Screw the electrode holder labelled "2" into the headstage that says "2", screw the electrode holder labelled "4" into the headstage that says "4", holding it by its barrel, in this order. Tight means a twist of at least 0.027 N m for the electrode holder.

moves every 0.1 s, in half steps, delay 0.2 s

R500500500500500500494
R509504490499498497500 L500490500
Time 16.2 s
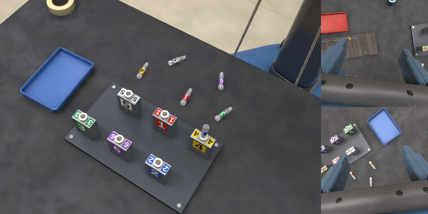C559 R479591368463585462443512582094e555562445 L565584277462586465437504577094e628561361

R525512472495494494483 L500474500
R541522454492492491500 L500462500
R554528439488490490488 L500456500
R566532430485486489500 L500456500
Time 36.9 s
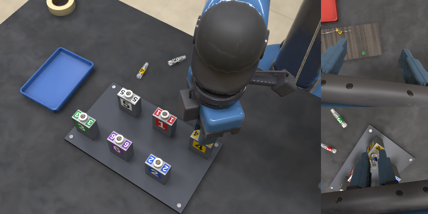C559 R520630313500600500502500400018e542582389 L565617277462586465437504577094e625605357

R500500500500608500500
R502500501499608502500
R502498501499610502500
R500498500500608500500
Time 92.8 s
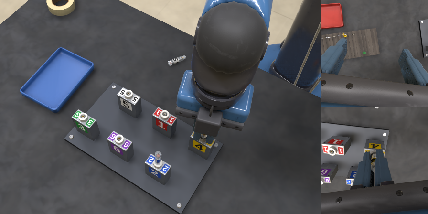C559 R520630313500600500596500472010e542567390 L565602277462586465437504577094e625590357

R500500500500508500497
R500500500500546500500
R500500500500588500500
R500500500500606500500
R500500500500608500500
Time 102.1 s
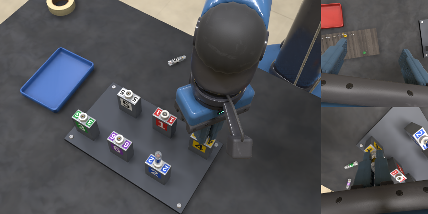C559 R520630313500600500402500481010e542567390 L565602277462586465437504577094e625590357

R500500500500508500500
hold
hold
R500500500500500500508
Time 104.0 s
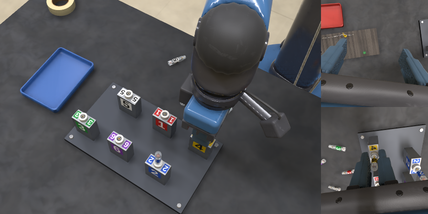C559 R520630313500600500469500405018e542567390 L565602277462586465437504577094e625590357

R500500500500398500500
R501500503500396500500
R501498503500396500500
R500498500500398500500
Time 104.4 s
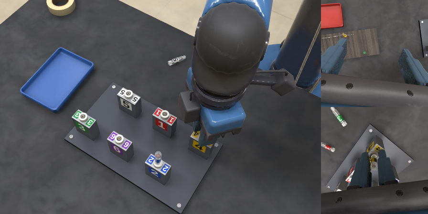C559 R520630313500600500545500411018e542568390 L565602277462586465437504577094e625590357

R500498500500396500500
R500500500500396500500
R500500500500398500500
R500500500500398500500
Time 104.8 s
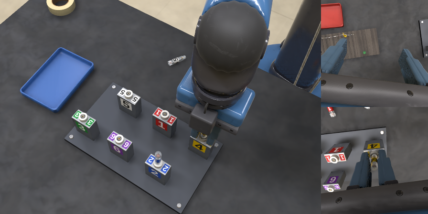C559 R520630313500600500595500470018e542568390 L565602277462586465437504577094e625590357

R500498500500396500500
R500498500500396500500
R500498500500398500500
R500500500500398500500
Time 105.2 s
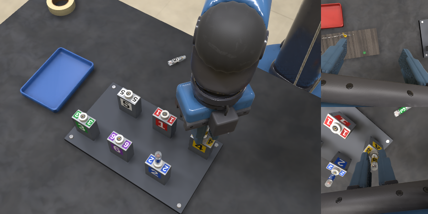C559 R520630313500600500588500547018e542568390 L565602277462586465437504577094e625590357

R500500500499396502500
R499500502499396502500
R501500503500396500500
R500498500500398500500
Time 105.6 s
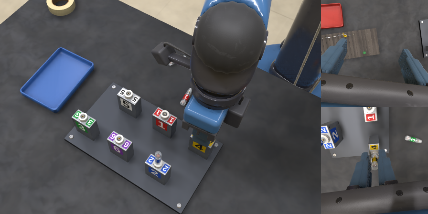C559 R520630313500600500529500596018e542568390 L565602277462586465437504577094e625590357

R500498500500398500500
R500498500500396500500
R500500500500420500500
R500500500500464500500
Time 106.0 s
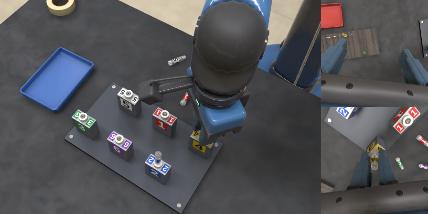C559 R520630313500600500452500588018e542567390 L565602277462586465437504577094e625590357

R500500500500492500500
hold
R500498500500500500490
hold
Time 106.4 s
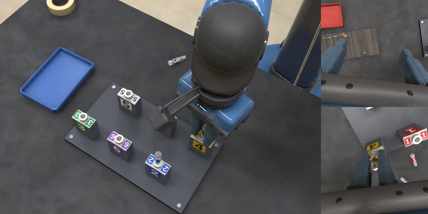C559 R520630313500600500431500572018e542567390 L565602277462586465437504577094e625590357

hold
hold
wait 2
R502500501500524500500
R502500501500566500500
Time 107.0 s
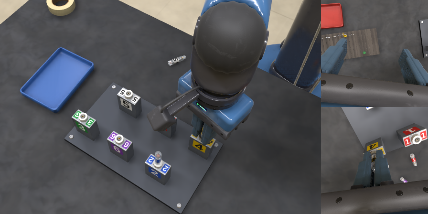C559 R520630313500600500431500572009e542567390 L565602277462586465437504577094e625590357

R502500501500594500500
R502500501500602500500
R502500501500602500500
R502500501500604500500
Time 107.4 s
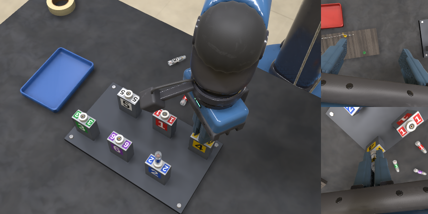C559 R520630313500600500477500597009e542567390 L565602277462586465437504577094e625590357

R502500501500604500500
R502500501500602500500
R500500500500602500500
R500500500500604500500
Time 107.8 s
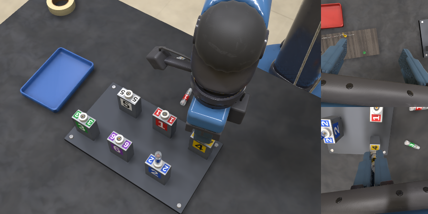C559 R520630313500600500553500585009e542568390 L565602277462586465437504577094e625590357

R501500498500604500500
R501500498500604500500
R501500498500602500500
R501500498500602500500
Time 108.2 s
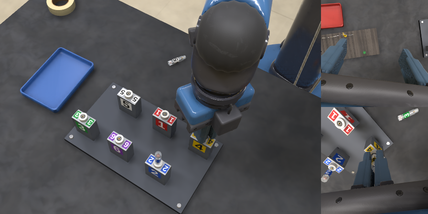C559 R520630314500600500598500522009e542567390 L565602277462586465437504577094e625590357

R501500498500604500500
R500500500498604499500
R500500500498602499500
R500500500500602500500
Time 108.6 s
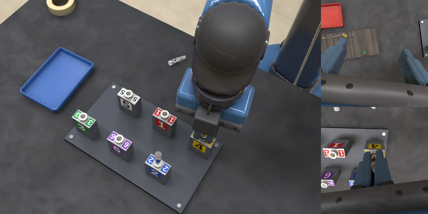C559 R520630314500600500584500446009e542568390 L565602277462586465437504577094e625590357

R500500500500604500500
R500500500500604500500
R500500500500602500500
R500500500500604500500
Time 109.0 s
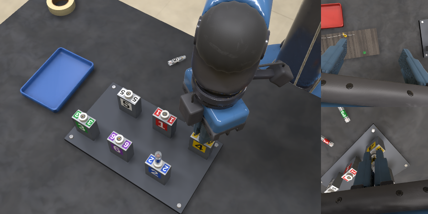C559 R520630313500600500521500402009e542568390 L565602277462586465437504577094e625590357

R500500500500604500500
R500500500500602500500
R500500500500602500500
R500500500500604500500
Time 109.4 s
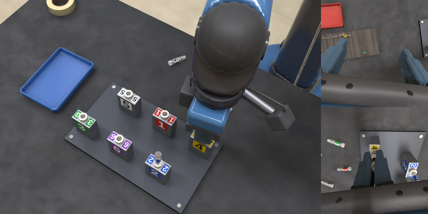C559 R520630313500600500445500416009e542567390 L565602277462586465437504577094e625590357

R500500500500604500500
R500500500500602500500
R500500500500580500500
R500500500500538500500
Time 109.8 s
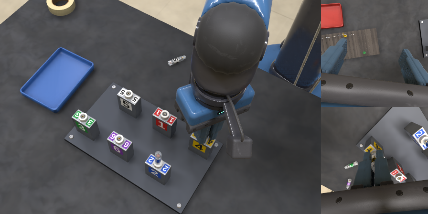C559 R520630313500600500402500480009e542567390 L565602277462586465437504577094e625590357

hold
hold
R500500500500500500508
hold
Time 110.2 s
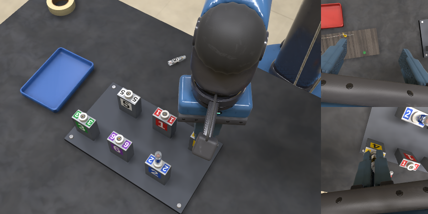C559 R520630313500600500400500507009e542567390 L565602277462586465437504577094e625590357

hold
hold
hold
hold
R501500503500492500500
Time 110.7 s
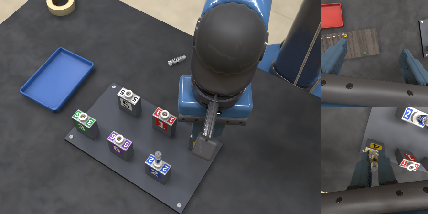C559 R520630313500600500400500507017e542567390 L565602277462586465437504577094e625590357

R501500503500456500500
R500500500500418500500
R500498500500400500500
R500498500500396500500
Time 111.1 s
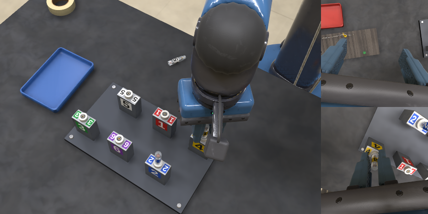C559 R520631313500600500403500474017e542567390 L565602277462586465437504577094e625590357

R500500500498396499500
R500500500498398499500
R499500502500398500500
R500498500500396500500
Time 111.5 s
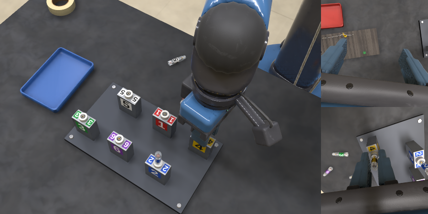C559 R520631313500600500451500413017e542568390 L565602277462586465437504577094e625590357

R500498500500396500500
R500498500500398500500
R500500500500398500500
R500500500500396500500
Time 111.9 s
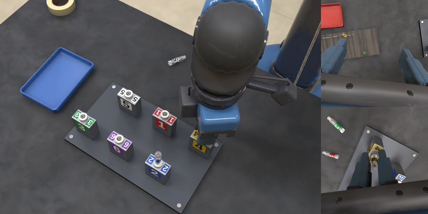C559 R520630313500600500527500404017e542568390 L565602277462586465437504577094e625590357

R500500500500396500500
R500498500500396500500
R502498501500398500500
R502500501500398500500
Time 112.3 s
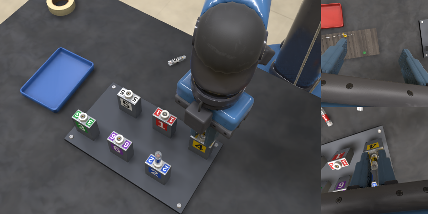C559 R520630313500600500588500452017e542567390 L565602277462586465437504577094e625590357

R499500502499396502500
R499498502499396502500
R500498500500396500500
R500500500500398500500
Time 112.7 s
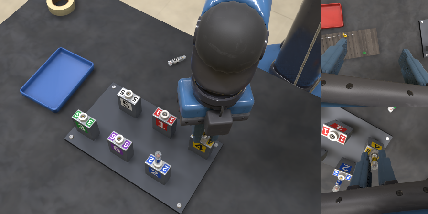C559 R520630313500600500596500528017e542568390 L565602277462586465437504577094e625590357

R500500500500398500500
R500500500500396500500
R500498500500396500500
R500498500500396500500
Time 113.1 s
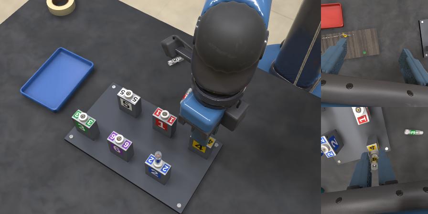C559 R520630313500600500547500588017e542567390 L565602277462586465437504577094e625590357

R500498500500398500500
R500500500500398500500
R500500500500396500500
R500500500500404500500
